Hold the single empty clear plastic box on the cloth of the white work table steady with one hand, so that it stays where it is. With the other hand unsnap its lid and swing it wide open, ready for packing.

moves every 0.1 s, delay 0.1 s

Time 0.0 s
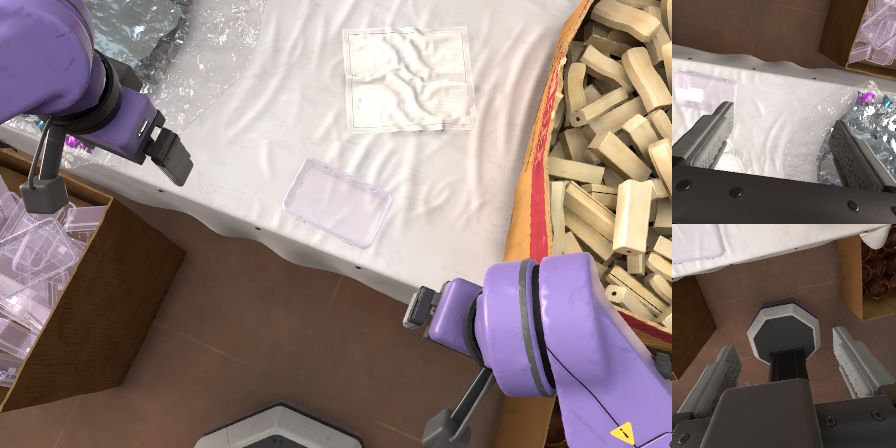C577 R533641252500600500592500460094e575581180 L450644299500600500408500540094e393577239

hold
Re504506502
Re510516506
Re515525509
Re516529511
R500501500500500500460e513528511
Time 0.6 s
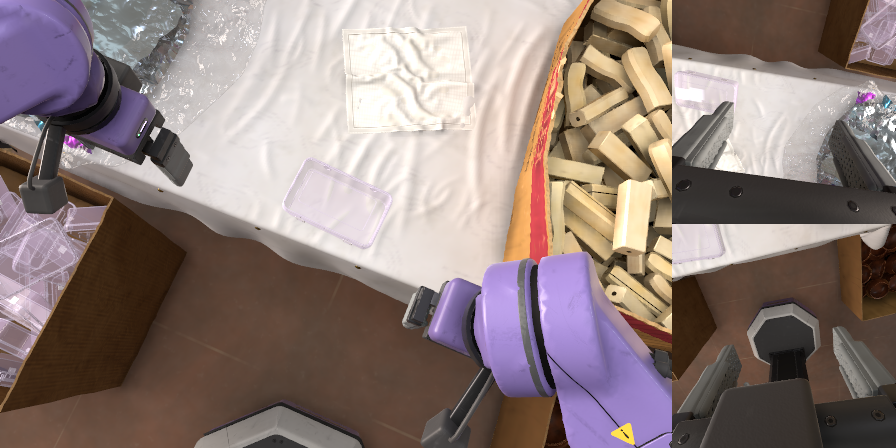C577 R533641252500600500592500460094e578585181 L450644299500600500408500540094e393577239

R498503501501498500460e508520508 L501503501500498499500
R494507503502496499476e501509506 L502506502499496498500
R489514507505492497500 L505514505498491496500
R483521510507487495500 L508521508496487494500
R476531515510481493500 L511530511494481492500
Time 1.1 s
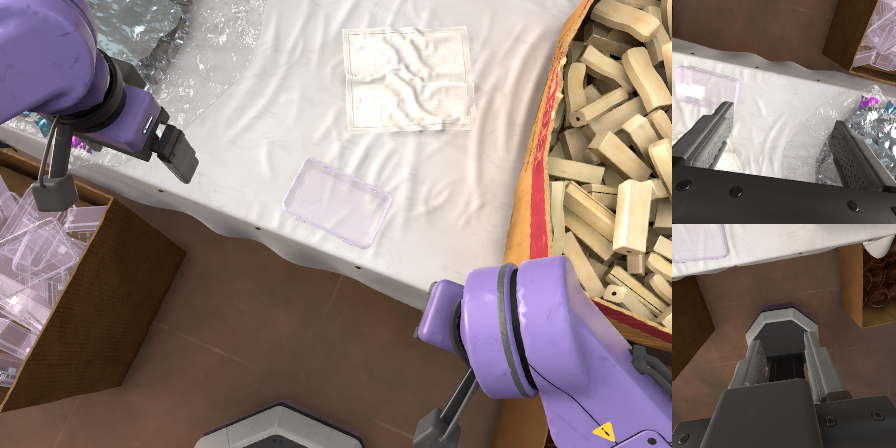C577 R530644254502600504594499466040e580593185 L451647300503600499406503533094e394577240

R471537520512476491500 L514537514493477490500
R467543523514473489500 L517542515491473489500
R465545524514471486500 L519544516489471488500e508525523
R466545525514470484500 L520544515487470488500e509528523
R467544525514470483500 L520544514486470489500e509531523
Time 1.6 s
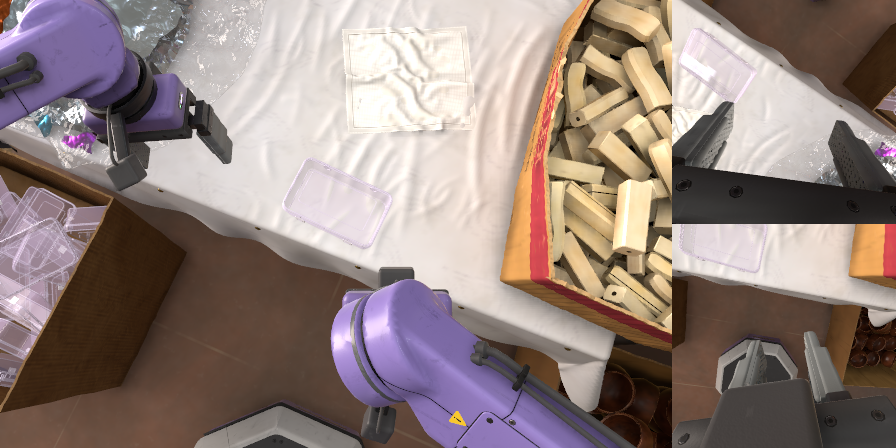C577 R517661263513596524599486502040e574596194 L459664306520597489402520495094e398584248

R469543526513471482500 L520544513485470490500
R471542525512472480500 L520543513484471490500
R473541526512473478500 L521541512483472490500
R474540525511474476500 L521540511481472491500
R475537525510475475500 L521539510480473492500
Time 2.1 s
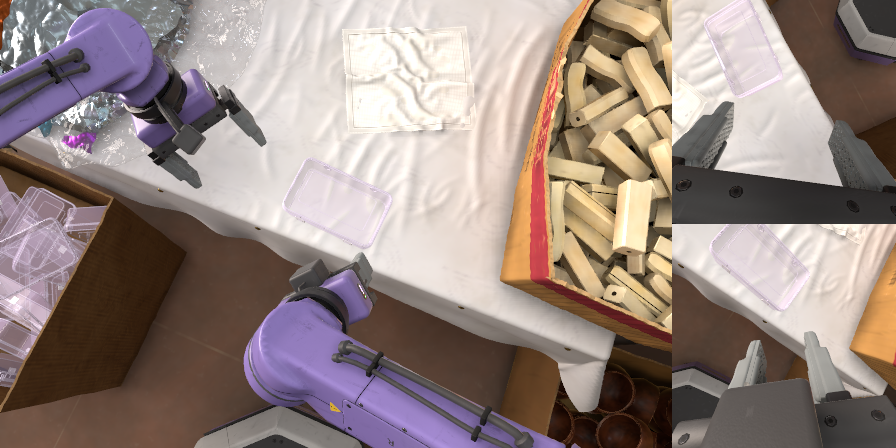C577 R505680275525584549581454537040e558601205 L467683312541589479418525448094e404599257

R477535525509477475500 L520538509479474493500
R481532523508479476500e453520513 L519534507480477493500
R484528521507482478500e461524510 L517530506482480494500
R488523517506485480500e468523507 L515524504484484495500
R490518514505489483500 L513519503487487497500
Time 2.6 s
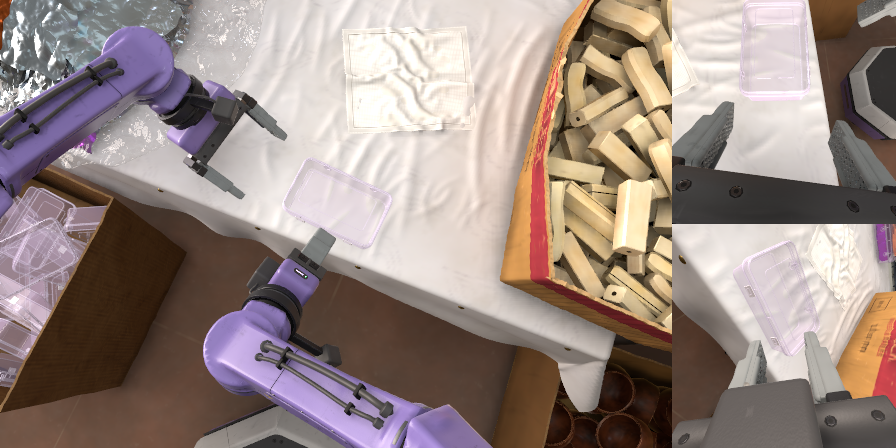C577 R496695285534566567544426551040e537608213 L476698315557577471444510418094e412617263

R493513510504492487500 L509514502490490498500
R495509507503494491500 L506510502493493498500
R498504504 L503506501
hold
hold
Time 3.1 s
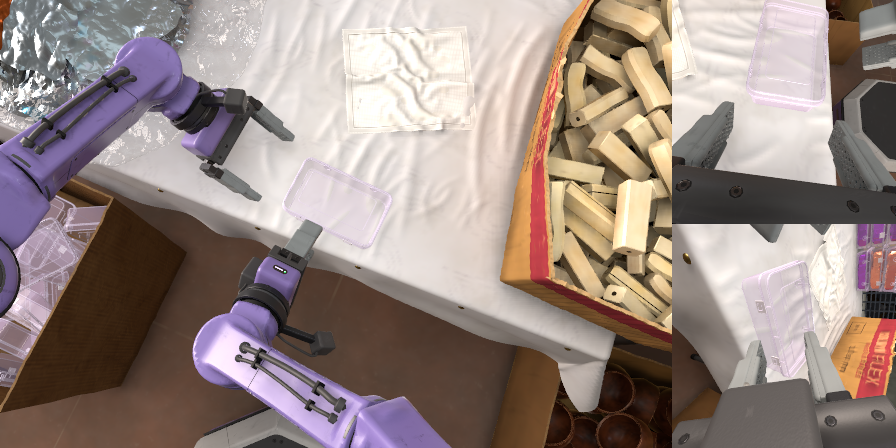C577 R493700289536558573526418551040e527614214 L479704316563571468455500411094e417627264

L500500500500500500500
R500500500
L500500500
L501500500
R501502501 L502505500
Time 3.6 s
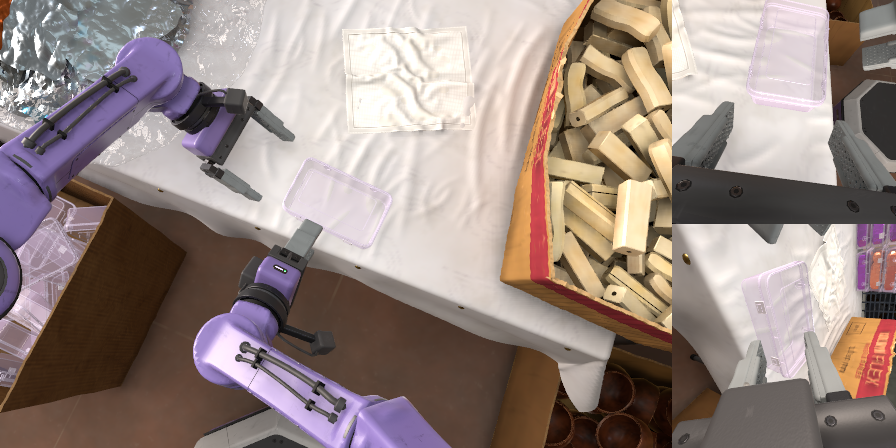C577 R493700289536558573526418551040e527614214 L479704316563571468455500411094e417627264

R501504502 L503511499
R502508505500500499500 L504518498
R503511507 L506519497
R504512508 L508519497
R504512509 L510517496
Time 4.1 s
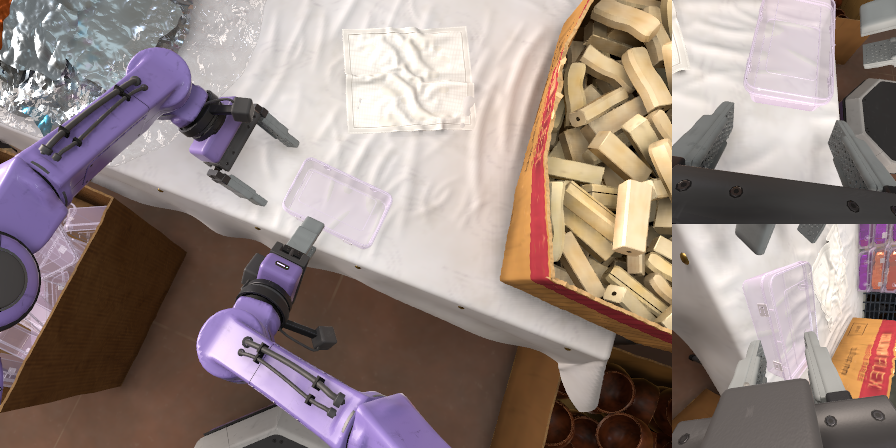C577 R494703291537557573525418551040e526617214 L481710315563571468455500411094e419631264

R504510509 L511514495
R504508509 L511512494
R504506508 L510508495
R504504507 L509506495
R503502506 L507503496
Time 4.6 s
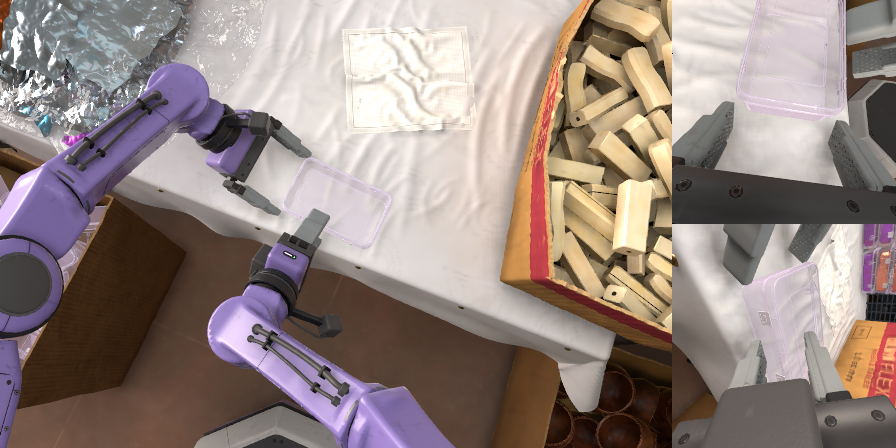C577 R496707295537557573525418551040e526621215 L485715313563571468455500411094e422635263

R502501504 L505502497
L503501499
hold
R500500500
L500500500500500500460
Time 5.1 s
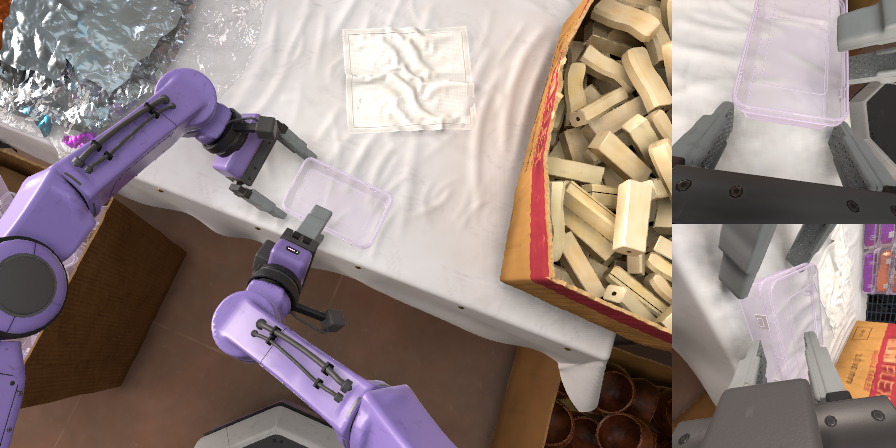C577 R496708296537557573525418551040e526623215 L487716312563571468455500411094e423635263

L500500500500500500460
L500500500500500500460
L500499500500500500490
L500499500500500500490
L500499500500500500490
hold
L500500499
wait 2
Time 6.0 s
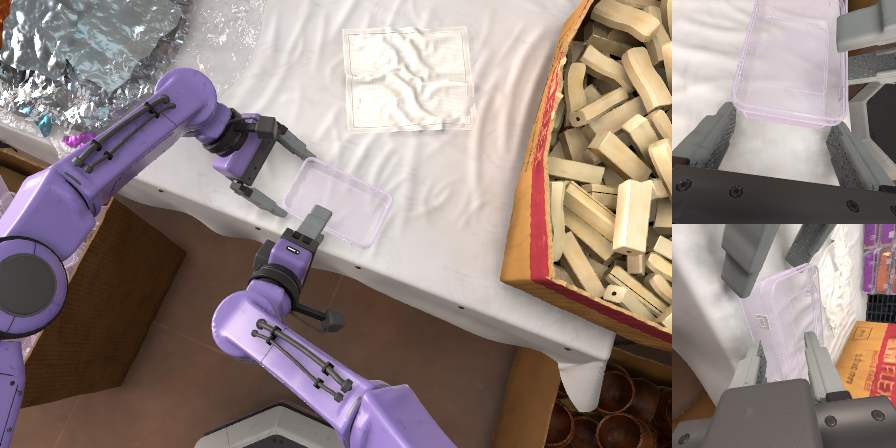C577 R496708296537557573525418551040e526623215 L487716312563571468455500411090e423635263

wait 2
R502499504501501500500
R503498507
R503496507
R502493504
R501489502
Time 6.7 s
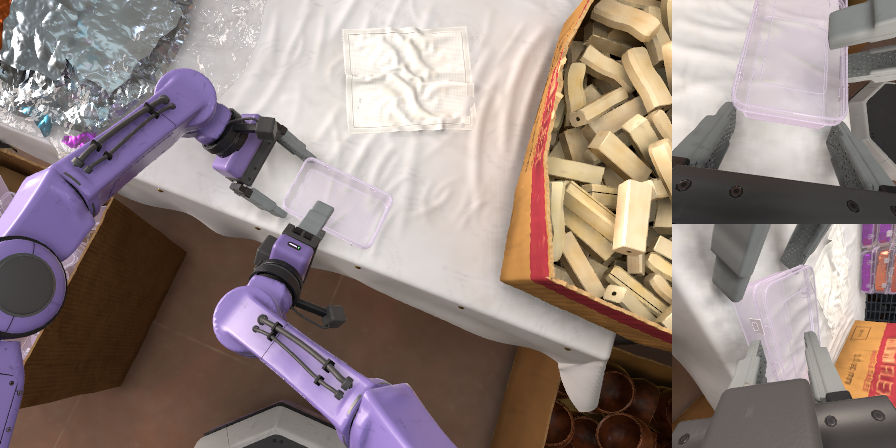C577 R497707298538557573526418551040e526623215 L487716312563571468455500411090e423635263

R501487501
R501485502500499501500
R503483504501498502500 L500501499500500501500
R504480506501495504500
R506475511502493505500e525485499
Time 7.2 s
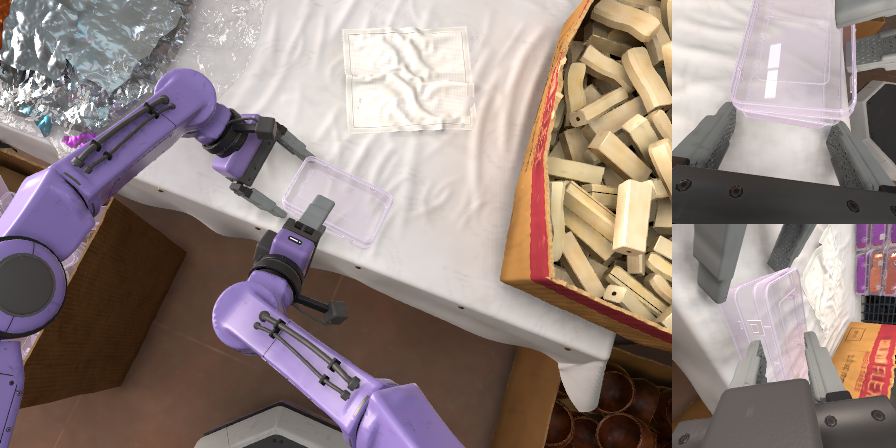C577 R497702298537557573526418551040e528619215 L487716312563571468455500411090e423635263

R508472516502490507500 L500500500500500500500
R510472520502489508500
R512474524502488509500e530485495
R513477526502488509500e522484494
R513481526502488508500e516487495
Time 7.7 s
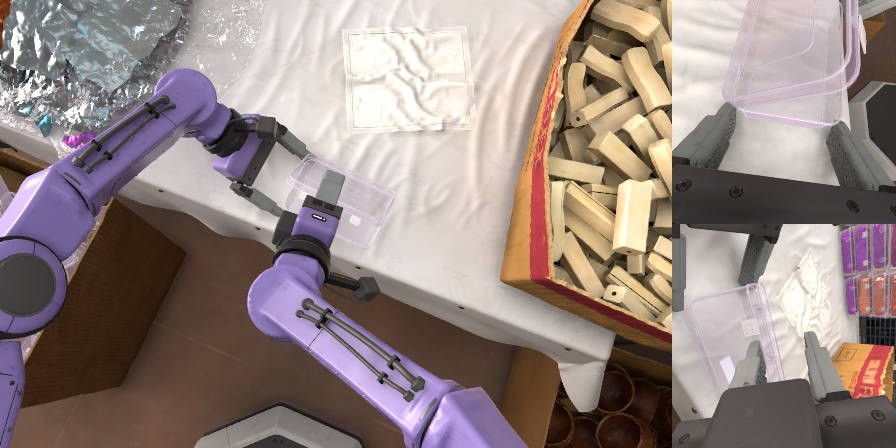C577 R501690306520558579527419552040e541612213 L487716312563571468455500411090e423635263

R513484525502489508500e514490495
R512488523502490507500e510496498
R511492521502492506500e505498499
R508496516501495504500e500500500
R505497511501497502500e498500500
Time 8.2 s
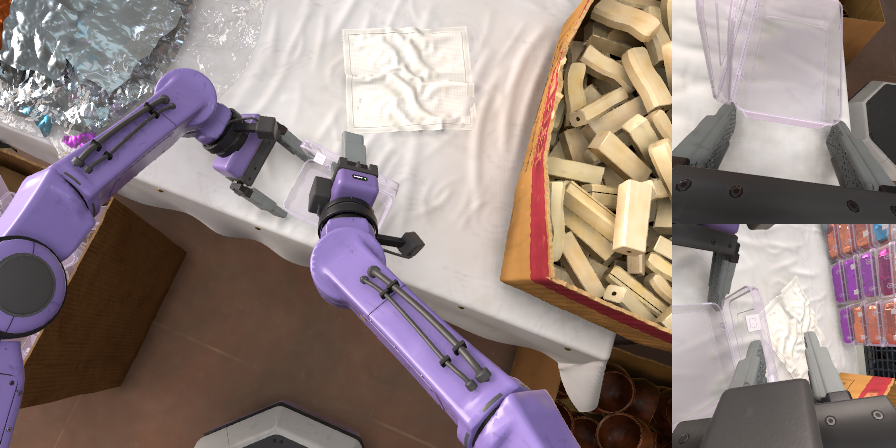C577 R506684315501557582528421554040e546608212 L487716312563571468455500411090e423635263

R503498506e498500500
Re499500500
hold
hold
R499501500499500501500 L500500500500500500510
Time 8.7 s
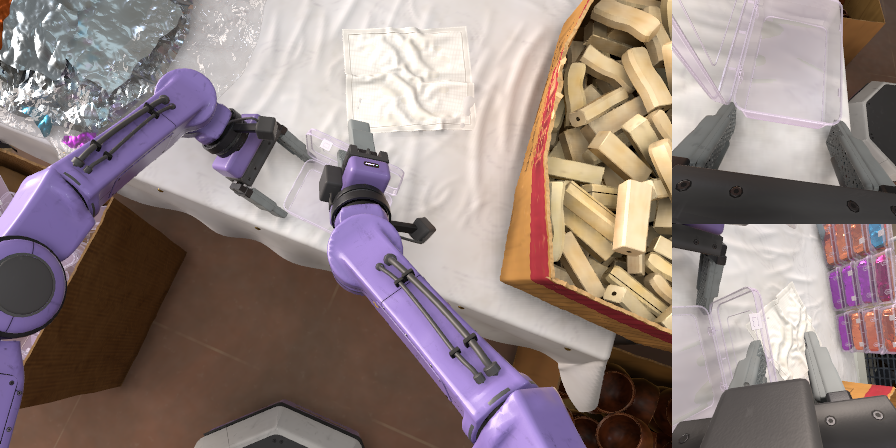C577 R508683319497556583528421554040e545608212 L487716312563571468455500411090e423635263

R499502500499499501500e497498500 L499499500
Re496497500 L495497502
L490493504
L487487506
L487482504500500500466
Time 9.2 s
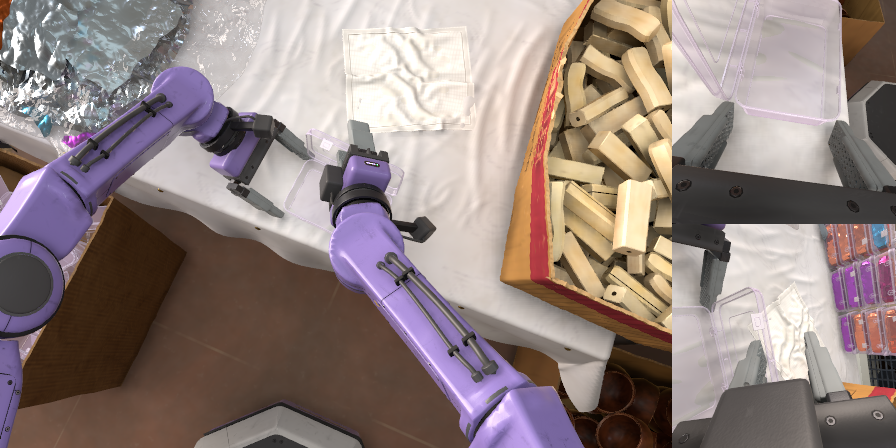C577 R508684320496556582528421555040e544608212 L486716313563571468455500411094e422635263

L489477496500500498500
L491475485499501496460
L497477474498501495470
L503484467497501495484
L514497468497500495500
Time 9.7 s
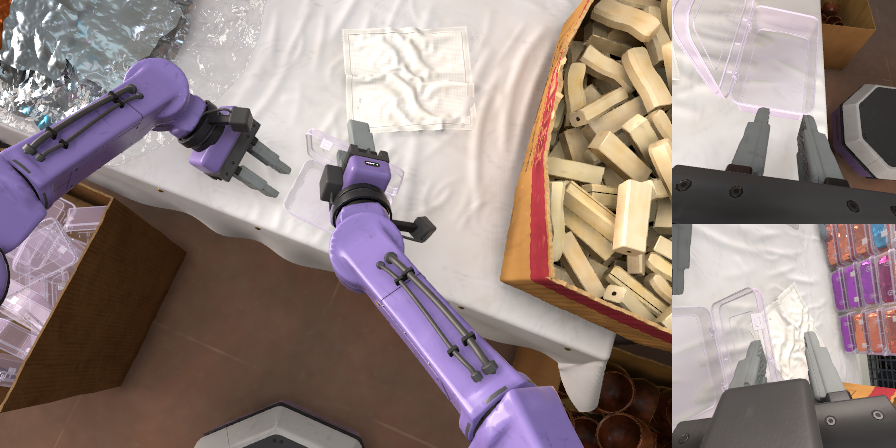C577 R508684320496556582528421555040e544608212 L481706310566568467455501411030e413624264

L521508474497500495500
L523514482497500495500
L520514488497500495500
L512509493
hold
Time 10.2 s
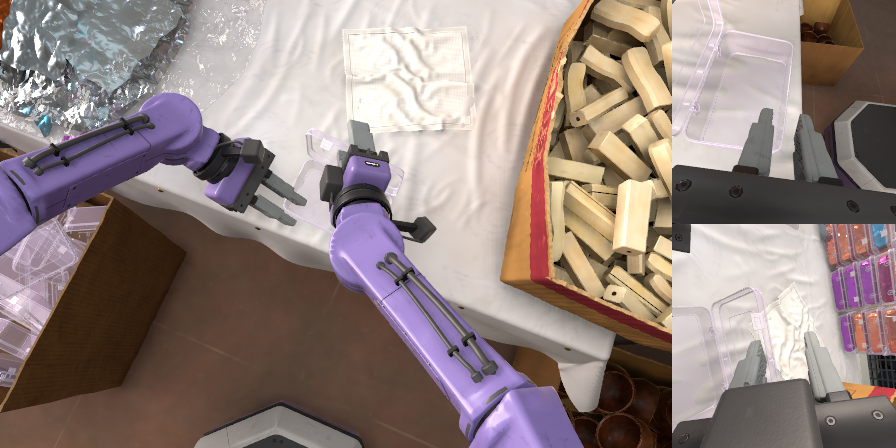C577 R508684319496556582528421555040e544608212 L488708299570562465455500411023e411624264

hold
L500500500500500500476
hold
hold
hold
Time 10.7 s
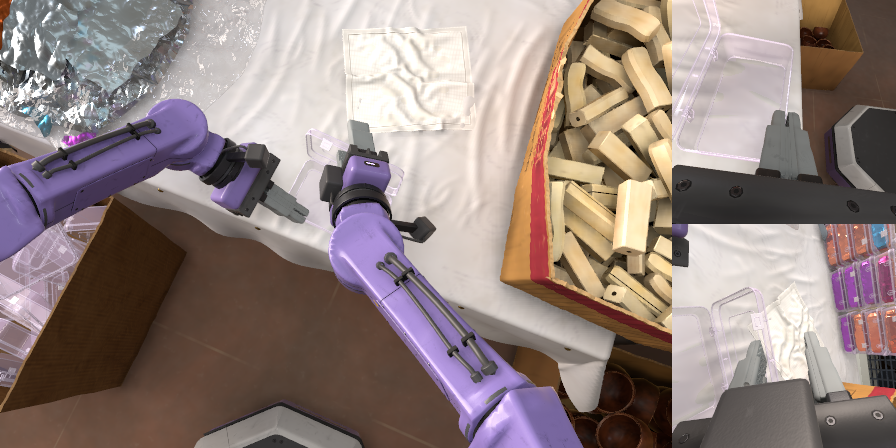C577 R508684319496556582528421555040e544608212 L490709298571560464455500411001e412625264

R500500501
R502503504
R504506509
R509511518
R513516526e482524507
R515520529
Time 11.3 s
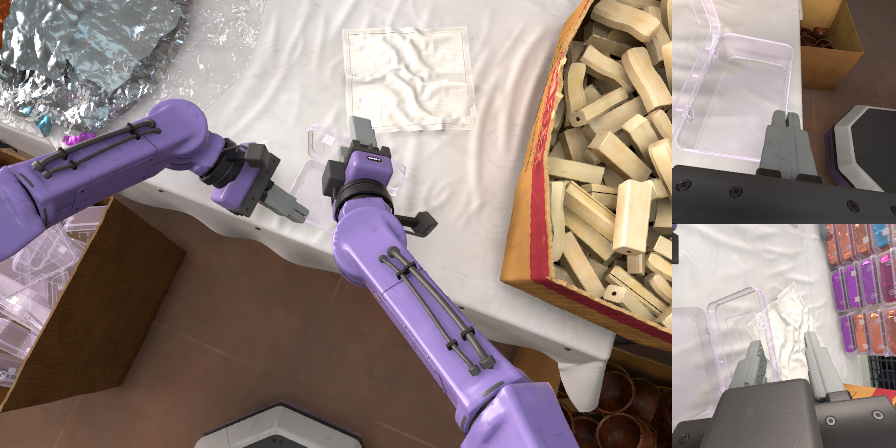C577 R509686322496557582528421555040e543611213 L490709298571560464455500411001e412625264

R512522526
R509521519
R507517513e479524501
R503510507e482513501
hold
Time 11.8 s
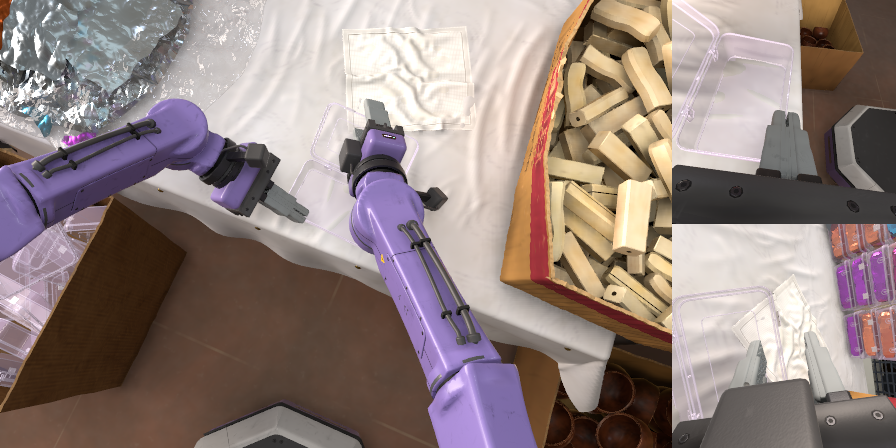C577 R515695332495557582528422556040e535624215 L490709299571560464455500411001e412625264

hold
R501500500
hold
L500500499500500500527
hold
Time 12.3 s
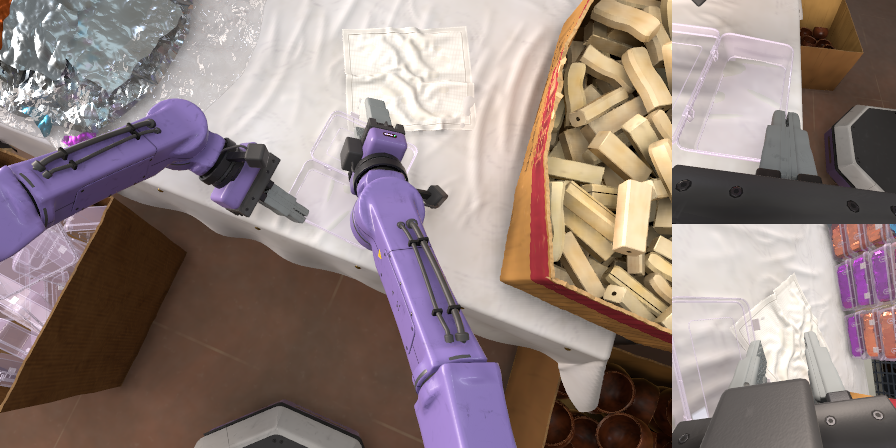C577 R515696333496556582528421555040e532625215 L490709299571560464455500411001e412625264

hold
hold
R500499500 L500499501
R499494498 L498495501e496499500
R499486495 L495490503e492497499
R498474490 L490481504
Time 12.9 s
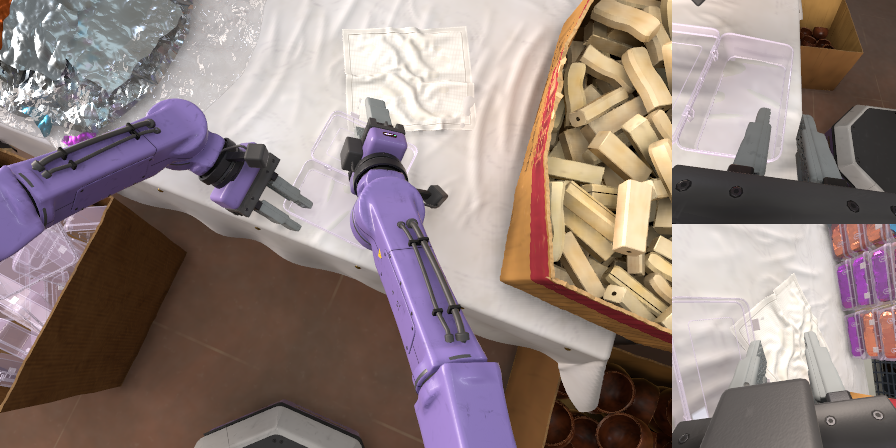C577 R515696333496556582528421555040e532625215 L490709299571560464455500411028e411625264

R498465485500500500520 L486474507500500500522
R499459481 L482467508
R501459477500500500532 L480466509500500500540
R503461476 L479466510500500500530
R505465476500500500514 L479468510500501500517
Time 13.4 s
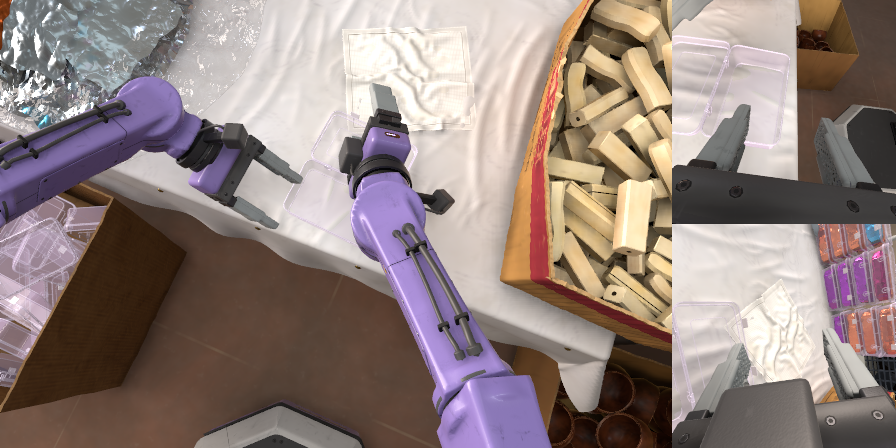C577 R514683328496556583528421555075e536607212 L484699301571560464455500411064e405619262

R505473480 L483473509
R504482485 L487480506
R503491491
L497496501
hold
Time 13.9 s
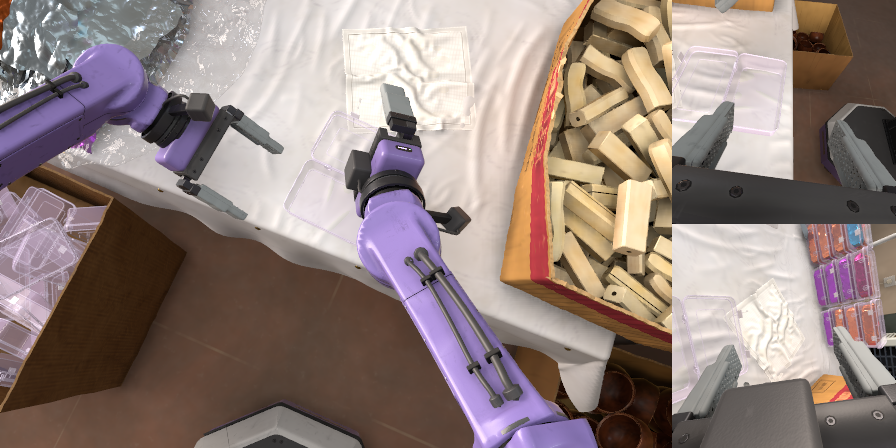C577 R516670319496556583528421555094e541593207 L476687305571560464455500411094e401614261

L500500500
hold
hold
hold
hold
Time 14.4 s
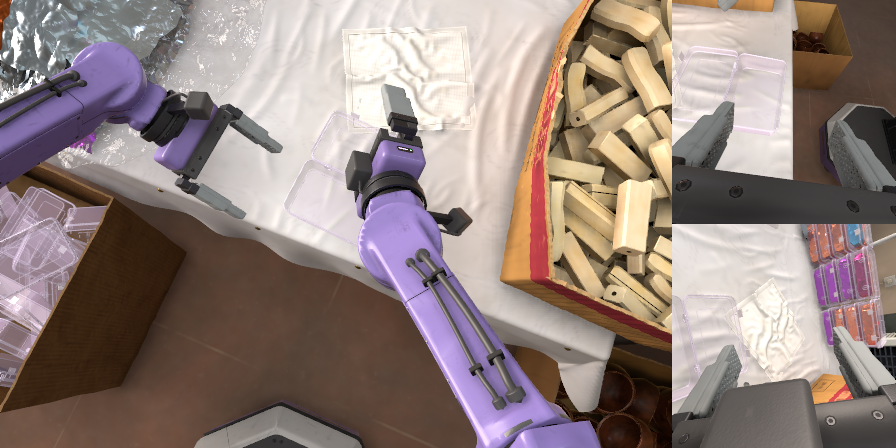C577 R516670319496556583528421555094e541593206 L476687305571560464454500411094e401614261

hold
hold
hold
hold
hold
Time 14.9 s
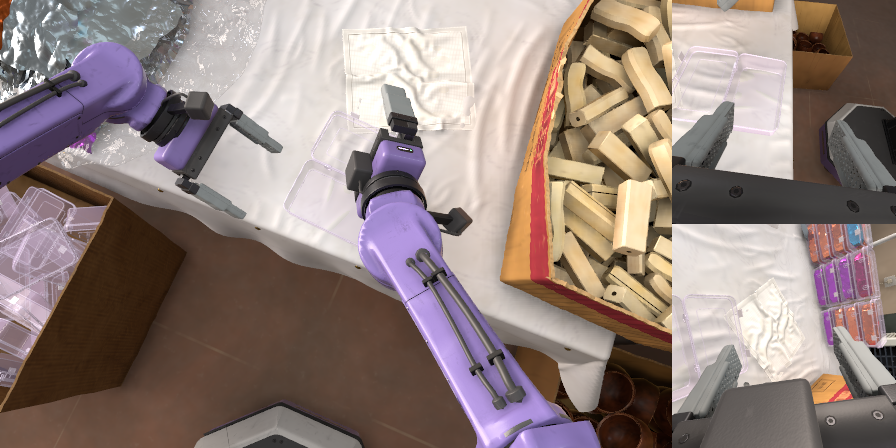C577 R516670319496556583528421555094e541593207 L476687305571560464454500411094e401614261

done
